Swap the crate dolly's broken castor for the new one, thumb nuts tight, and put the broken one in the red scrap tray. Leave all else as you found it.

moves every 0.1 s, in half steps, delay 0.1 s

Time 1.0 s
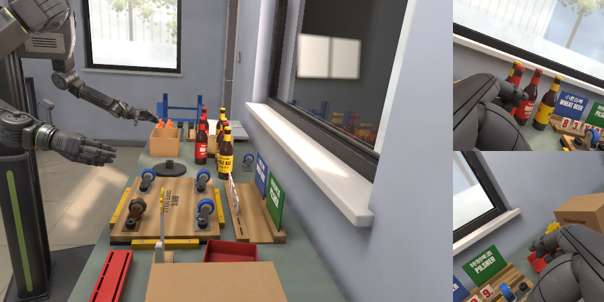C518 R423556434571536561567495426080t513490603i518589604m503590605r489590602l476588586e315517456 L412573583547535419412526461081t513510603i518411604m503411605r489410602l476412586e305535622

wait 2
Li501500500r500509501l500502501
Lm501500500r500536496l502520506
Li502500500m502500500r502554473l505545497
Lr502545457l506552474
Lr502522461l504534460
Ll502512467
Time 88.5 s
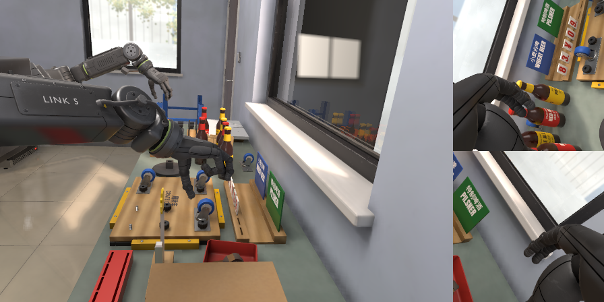C518 R492550378533594510578467553064t512501605i520578605m506578605r492534555l482533550e412507303 L434541558519595525412506547050t513492605i520429606m505429605r491466556l482467550e341529543

R489480489
hold
hold
L498498498
hold
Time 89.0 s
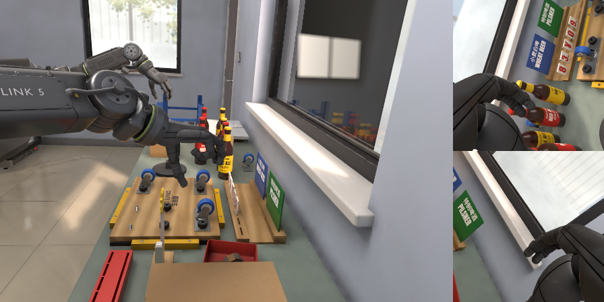C518 R489544375537592513574462556064t512501605i520578605m506578605r492534555l482533550e407508299 L434541558519595525412505547050t513492605i520429606m505429605r491466556l482467550e341529543

hold
B499501499
B498505496
B496511492
B494517487
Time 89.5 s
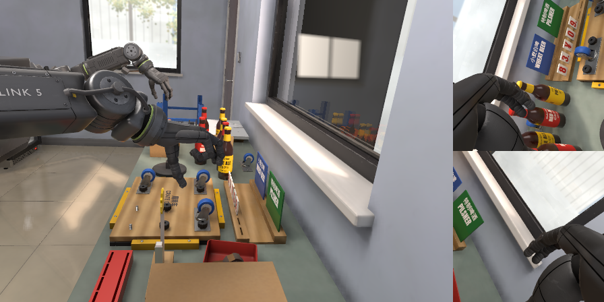C518 R489544374537592512574462556064t512501605i520578605m506578605r492534555l482533550e406508300 L435541558519595525412505547050t513492605i520429606m505429605r491466556l482467550e341529544

B492522483
B490528479
B488533475
B487538471
B485543467
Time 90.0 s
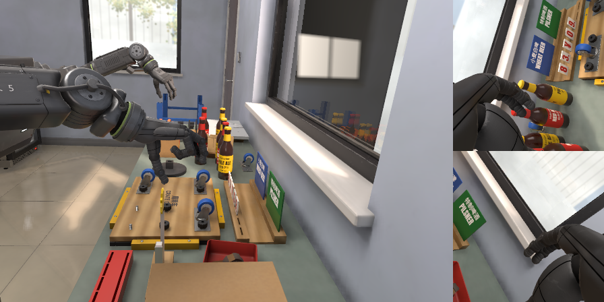C518 R480544377538592510578462550064t512501605i520578605m506578605r492534555l482533550e391508308 L439540564521595524415505553050t513492605i520429606m505429605r491466556l482467550e344529557

B484547464
B482551461
B481555458
B480558455
B480561453
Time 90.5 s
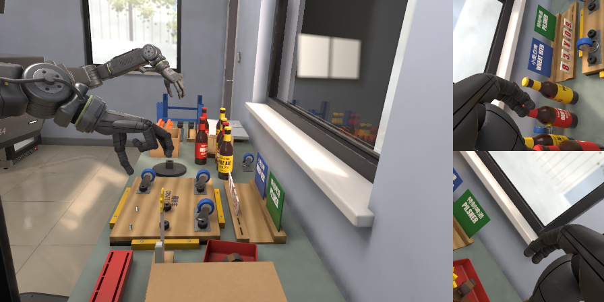C518 R462544384539592504584462539064t512501605i520578605m506578605r492534555l482533550e365508328 L448540575524595521424505565050t513492605i520429606m505429605r491466556l482467550e353529581

B479564452
B478566450
B478567449
B478569448
B477570447
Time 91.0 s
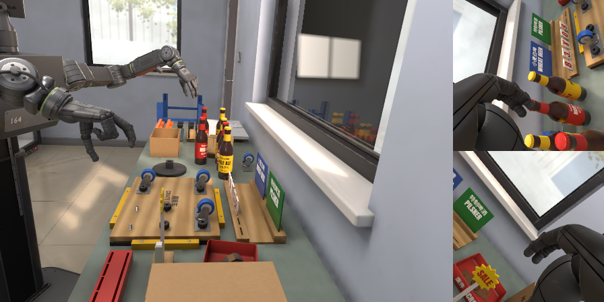C518 R440544397539592497590462523064t512501605i520578605m506578605r492534555l482533550e335508360 L462541587528595516437505578050t513492605i520429606m505429605r491466556l482467550e371529611

B477569447
B477568447
B478568448
B478567449
B478565451
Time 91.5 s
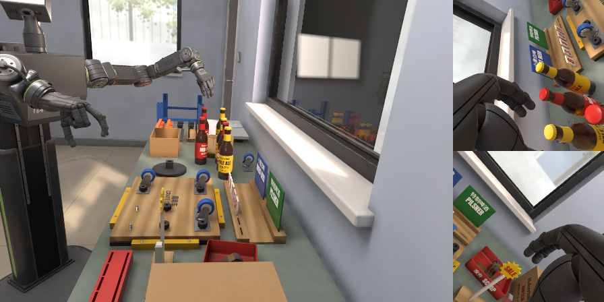C518 R420544415538592489593462504064t512501605i520578605m506578605r492534555l482533550e310508401 L480541597530595510454505589050t513492605i520429606m505429605r491466556l482467550e395529639

B479563453
B480560455
B481556457
R498500498 B482553459
B483549462
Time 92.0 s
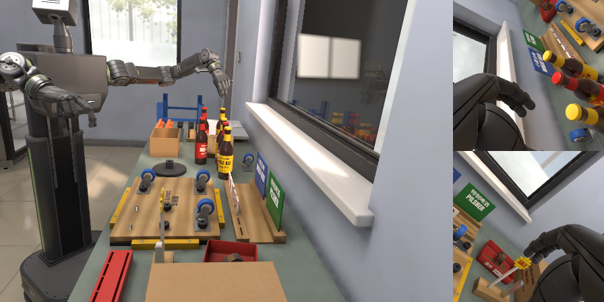C518 R407544435535592482592462488064t512501605i520578605m506578605r492534555l482533550e295508440 L498541604532595504471506595050t513492605i520429606m505429605r491466556l482467550e421529659

B485545465
B486540469
B487535473
B489530477
B491525481
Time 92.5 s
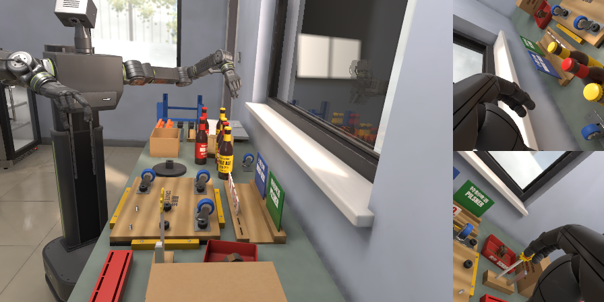C518 R399544450533592478590463476064t512501605i520578605m506578605r492534555l482533550e288508469 L510541605532595500483506598050t513492605i520429606m505429605r491466556l482467550e441529670

B493519485
B495513490
B497508494
hold
hold
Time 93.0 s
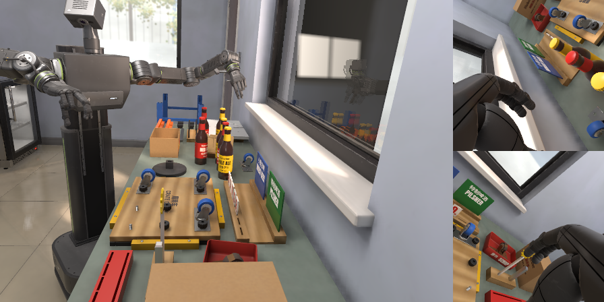C518 R396544456531592476588462471064t512501605i520578605m506578605r492534555l482533550e287508481 L516541606532595499488506599050t513492605i520429606m505429605r491466556l482467550e450529674

hold
hold
hold
L516536495500500506500t500499500i500501500m500501500
L531576484501500510500t500497500
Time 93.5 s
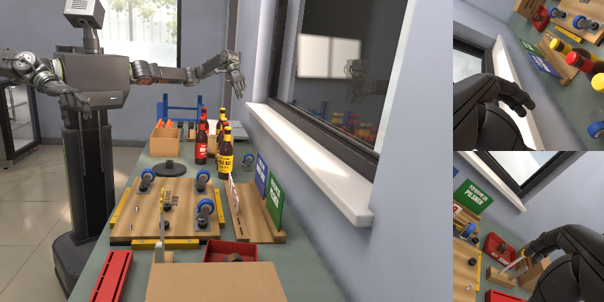C518 R396544456532592476588462471064t512501605i520578605m506578605r492534555l482533550e287508481 L515541605532595499488505599050t513492605i520429606m505429605r491466556l482467550e450529674

L538616471501502512500t501488499i499506499m500506499r500500499l500500499
L534636462503504510500t500498500i500501500m500501500r501500500l501500500
L527646458504504506500t500487498i499507499m500507499r500500499l500500499
L523650456504506506500t499504500i500499500m500499501r500500501l500500501
L521652455504506504500
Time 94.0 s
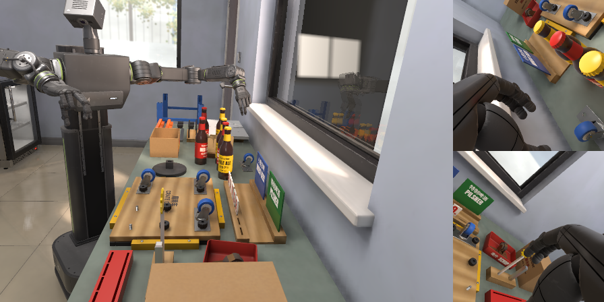C518 R396544456531592476588463471064t512501605i520578605m506578605r492534555l482533550e287508481 L522562600525597499489503599039t513485604i520433605m505433605r492466555l482467550e454526670

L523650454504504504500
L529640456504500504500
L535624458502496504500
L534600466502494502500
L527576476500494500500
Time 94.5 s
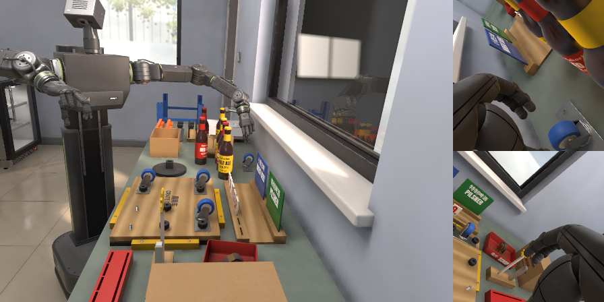C518 R396544456531592476588462471064t512501605i520578605m506578605r492534555l482533550e287508481 L527591591521598502492500600044t512489604i520432605m505432606r492466556l482467551e464524657

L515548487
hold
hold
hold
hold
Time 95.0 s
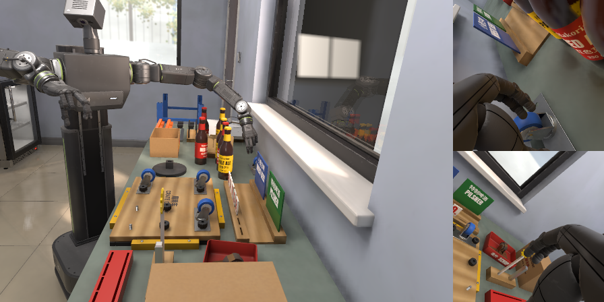C518 R396544456532592476588462471064t512501605i520578605m506578605r492534555l482533550e287508481 L531601588521598502489500599044t512489604i520432605m505432606r492466556l482467551e467526649

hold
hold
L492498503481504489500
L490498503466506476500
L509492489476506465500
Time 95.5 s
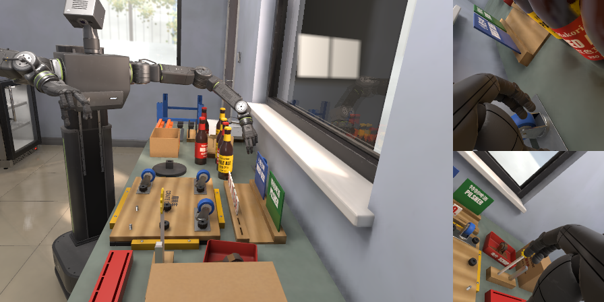C518 R396544456532592477588462471064t512501605i520578605m506578605r492534555l482533550e287508481 L531601587522598500490502599044t512489604i520432605m505432606r492466556l482467551e467526650

L534486468497504458500
L556484442520500461500
L566486430530494466500
L556496440525490476500
L538510461515490485500
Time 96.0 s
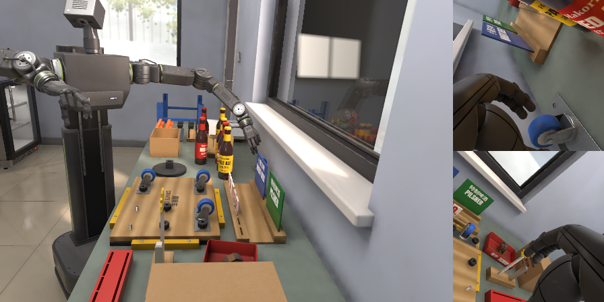C518 R396544456531592476588462471064t512501605i520578605m506578605r492534555l482533550e287508481 L538600581544590498493506600044t512489604i520432605m505432606r492466556l482467551e468527647

L519514483505492492500
L508510493
hold
hold
hold
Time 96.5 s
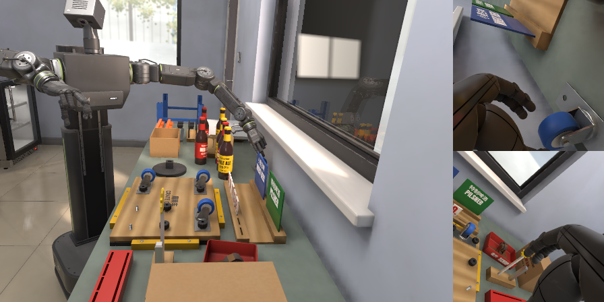C518 R396544456532592476588462471064t512501605i520578605m506578605r492534555l482533550e287508481 L544601576550587505489500599044t512489604i520432605m505432606r492466556l482467551e471526638

hold
L498510502500500504500t500497500i500503500m500503500
L498522500501500508500t500495500i500505500m500505500
L498530500m500505500
L498530500t500495500i500505500m500505500
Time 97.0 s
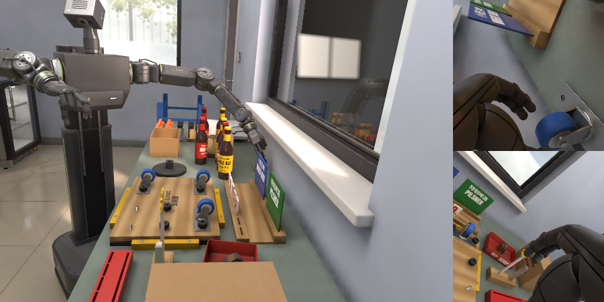C518 R396544456532592476588462471064t512501605i520578605m506578605r492534555l482533550e287508481 L544603576548587506489500599040t512487604i520435605m505435606r492466556l482467551e471528637

L498520500t500496500i500505500m500506500
Lt500496500m500505500
Lt500496500i500504500m500506500
Lt500496500i500504500m500506500
Lt500496500i500504500m500506500
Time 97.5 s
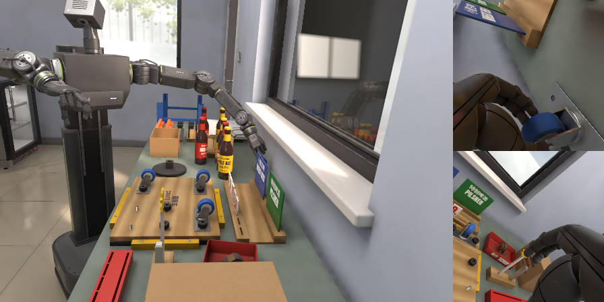C518 R396544456532592476588462471064t512501605i520578605m506578605r492534555l482533550e287508481 L544607576547588506489500599026t512481604i520441605m505443606r492466556l482467551e471531636

Lt500496500i500504500m500501499
Lt500498500i500504500
Lt500501500i500504500
Lt500494499i500502499m500504499r500500499l501500499
Lt502482495i499507498m500509497r500500497l501500498
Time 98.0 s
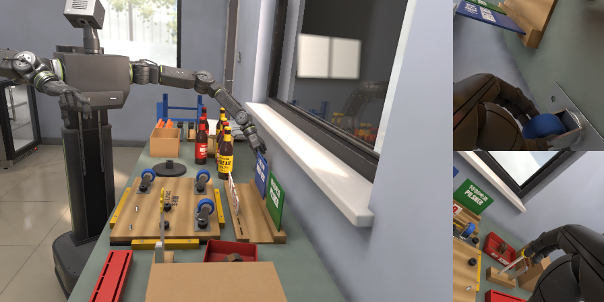C518 R396544456532592476588462471064t512501605i520578605m506578605r492534555l482533550e287508481 L544607576547588506489500599020t512479605i520446606m505445605r492466556l482467551e471531636

Lt503472490i498511496m500513495
Lt503471488i498513495m499514494l501500498
Lt503471488i498514495m499515494r500500498l500500498
Li498515495r500500498
L494488502r500500498l500500498
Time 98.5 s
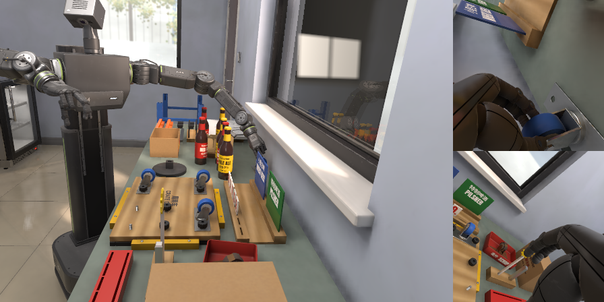C518 R396544456532592476588462471064t512501605i520578605m506578605r492534555l482533550e287508481 L544607576547588506489500599016t513476604i520446605m505447605r492466553l483467548e471531636

L492478503500502502500r500500498
L484468503499508508500
L472460504499514514500m499515493r500500498l500499498
L456444507498526524500
L442426508496534530500
